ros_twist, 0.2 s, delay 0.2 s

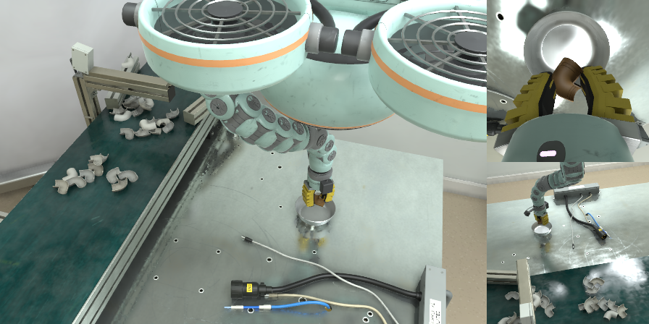R 7 -126 83, -4 5 -100, -81 -59 1, 31. Camera -83 837 1107, 23 -70 -68, -95 -31 -1

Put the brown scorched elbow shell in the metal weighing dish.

twist: {linear: {x: 0.001, y: -0.001, z: -0.097}, angular: {x: 0.00, y: 0.00, z: 0.00}}
gripper: {position: 0.026}
